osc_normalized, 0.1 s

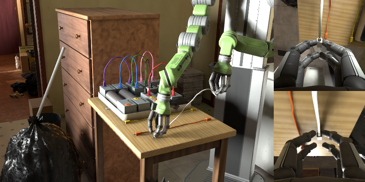R 630 -156 30, 18 -9 -98, 47 88 0, 14, tips 19 -15 146, 18 15 147, -18 15 146, -18 -15 147. L 316 5 169, 13 -7 -99, -46 -89 0, 8, tips 19 12 146, 18 -12 146, -18 -4 143, -18 6 144. Base. Camera 1714 471 636, -79 -53 -31, -56 83 0

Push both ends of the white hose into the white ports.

[0.000, 0.000, 0.000, 0.000, 0.000, 0.000, 0.88, 0.000, 0.035, -0.001, 0.000, -0.042, 0.000, 0.000, -0.022, 0.000, 0.000, 0.038, 0.000, 0.000, 0.000, 0.000, 0.000, 0.000, 0.000, 1.00, 0.000, 0.000, 0.000, 0.000, 0.000, 0.000, 0.000, 0.000, 0.000, 0.000, 0.000, 0.000, 0.000, 0.000, 0.000]
